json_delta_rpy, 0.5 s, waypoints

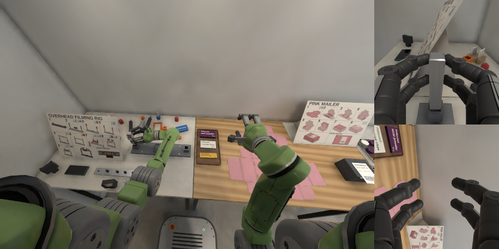R 456 -198 1199, 86 0 -50, 50 3 86, 45, tips 18 -31 146, 18 30 146, -18 30 146, -18 -30 146. L 542 370 956, 1 99 -13, 100 -1 1, 15, tips 18 16 145, 18 -16 145, -18 -16 145, -18 16 146. Base. Camera 109 5 1613, 63 4 -77, 7 -100 0

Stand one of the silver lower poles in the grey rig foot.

{"right": {"position": {"x": -0.3, "y": 0.0, "z": 0.1}, "thumb": {"thumb_x": 0.0, "thumb_y": 0.2, "thumb_z": -0.1}, "index": {"index_x": 0.0, "index_y": 0.3, "index_z": 0.1}, "middle": {"middle_x": 0.0, "middle_y": 0.3, "middle_z": 0.1}, "ring": {"ring_x": 0.0, "ring_y": -0.3, "ring_z": 0.1}}, "left": {"position": {"x": 2.4, "y": 4.8, "z": -15.5}, "grip": 0.00, "thumb": {"thumb_x": 0.0, "thumb_y": -21.0, "thumb_z": -10.4}, "index": {"index_x": 0.0, "index_y": 32.0, "index_z": -16.9}, "middle": {"middle_x": 0.0, "middle_y": 32.2, "middle_z": -18.2}, "ring": {"ring_x": 0.0, "ring_y": -33.1, "ring_z": -19.2}}, "base": {"forward": -0.1, "left": 0.2, "turn_left": 0.0}}
